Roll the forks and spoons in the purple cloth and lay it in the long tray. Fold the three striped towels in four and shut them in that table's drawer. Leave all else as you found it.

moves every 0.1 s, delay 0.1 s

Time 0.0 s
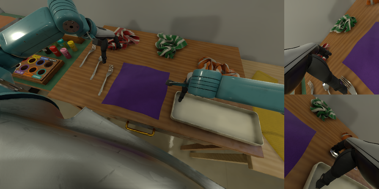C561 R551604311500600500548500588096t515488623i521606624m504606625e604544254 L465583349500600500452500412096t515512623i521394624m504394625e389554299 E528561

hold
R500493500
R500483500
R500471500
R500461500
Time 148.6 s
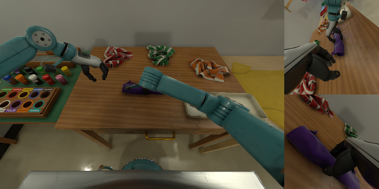C555 R506612335500600502506498600030t515523624i521567626m504568625e573580285 L451587332500600500406500465027t515474625i521432625m504433625e383549272 E500555

Rt500504500i500493500m500495500
Rt500505500i500493500m500495500
Rt500505500i500493500m500494500
Rt500505500i500493500m500494500
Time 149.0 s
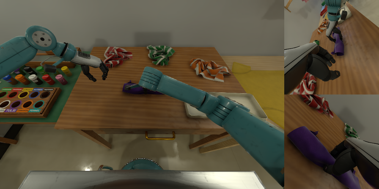C555 R506612335500600502506498600019t515527625i521560626m504562626e573580285 L451587332500600500406500465027t515474625i521432625m504433625e383549272 E500555

Rt500506500i500492499m500494500
Rt500507499i500491498m500494499
Rt500508499i500492498m500494499
Rt500504499m500494499
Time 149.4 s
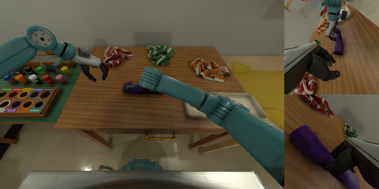C555 R506612335500600501506499600009t515530625i521553626m504555626e573580285 L451587332500600500406500465027t515474625i521432625m504433625e383549272 E500555

Rt500503499i500496499m500494500
Ri500499499m500494499
Rt501511498i499494498m500498499
Rt502522494i498488495m501496497
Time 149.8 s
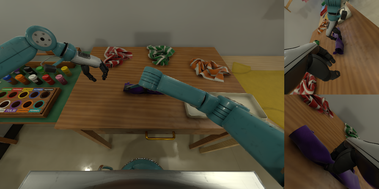C555 R506611335500600501506499600005t515530625i521550625m504550626e573580285 L451587332500600500406500465027t515474625i521432625m504433625e383549272 E500555

Rt503531489i498483492m501493495
Rt504530488i498482491m501491495
Rt504529488
hold
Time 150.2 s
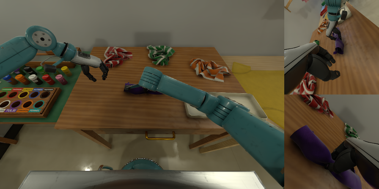C555 R506612335500600501506499600001t514534625i521549625m505551626e573580285 L451587332500600500406500465027t515474625i521432625m504433625e383549272 E500555

R500500500
hold
hold
Rt504527489
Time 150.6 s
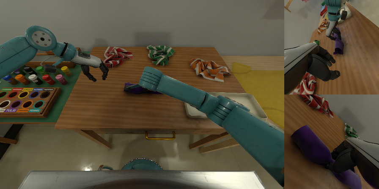C555 R507612335501600502506498600001t514535624i521549625m505551626e573580285 L451587332500600500406500465027t515474625i521432625m504432625e383549272 E500555

hold
hold
hold
hold
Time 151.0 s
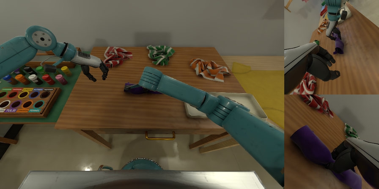C555 R506612335501600501506498600000t513535624i521548625m505551626e573580285 L451587332500600500406500465027t515474625i521432625m504433625e383549272 E500555

hold
hold
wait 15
R500498500
R500495500
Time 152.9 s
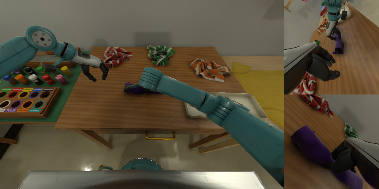C555 R507612335501600501506498600000t513535624i521548625m505551626e573580285 L451587332500600500406500465027t515474625i521432625m504433625e383549272 E500555

R500492500e501494504
R500489500
R500488500
R500488500
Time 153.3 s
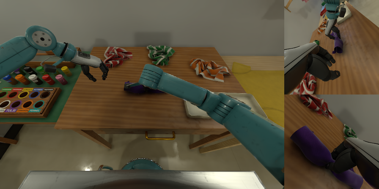C555 R507608335501600502506498600000t513535624i521548625m505551626e573578286 L451587332500600500406500465027t515474625i521432625m504433625e383549272 E500555

R501488499
R503489499
R504489499
R504490498
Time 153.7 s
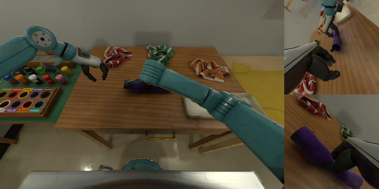C555 R507604334501600502506498600000t513535624i521548625m505551626e573577287 L451587332500600500406500465027t515474625i521432625m504433625e383549272 E500555

R503492498
R502494499
hold
hold
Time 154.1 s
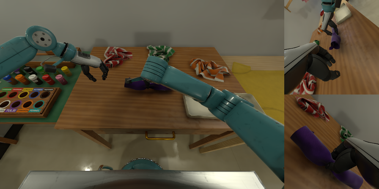C555 R508601334501600502506498600000t513535624i521548625m505551626e574576288 L451587332500600500406500465027t515474625i521432625m504433625e383549272 E500555

R500499500
hold
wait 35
R506497499
R513494497499500500500
